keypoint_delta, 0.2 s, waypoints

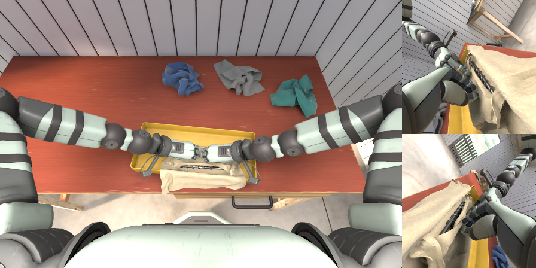R 32 626 232, -24 95 21, -97 -25 -1, 5, tips 12 31 104, 17 49 105, 3 49 105, -11 49 102. L -34 631 244, 25 95 20, -97 23 9, 6, tips 13 -30 104, 18 -49 105, 3 -48 105, -11 -49 102. Base. Head 0 62. Camera 1516, 0 88 47, 100 0 0

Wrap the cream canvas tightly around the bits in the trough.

R500501500504502500495500500t500498501i500500500m500500499r500501500 L500500500496502501505500500t500500500i500501500m500500500r500500500 B500500500 E501499
